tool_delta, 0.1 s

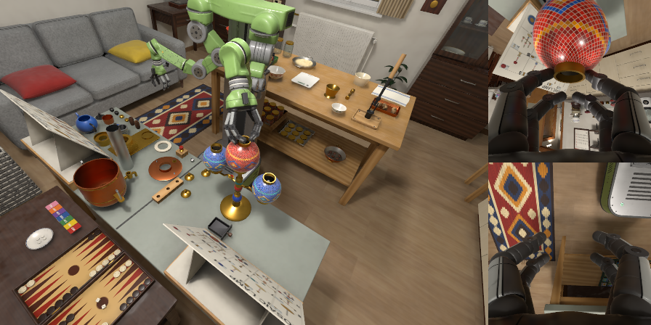R -490 823 1459, 0 100 0, 86 0 -51, 65, tips 18 -40 146, 18 40 146, -18 40 146, -18 -40 146. L 50 468 549, 20 77 -61, 95 1 32, 41, tips 18 28 147, 18 -29 147, -18 -12 143, -18 12 143. Base. Camera 883, 7 72 69, 100 -10 0

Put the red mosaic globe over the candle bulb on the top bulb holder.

R500500500500500500501t500500500i500500500m500500500r500500500 L500500500500500500505t500503499i500497499m500496500r500504500 B500500500
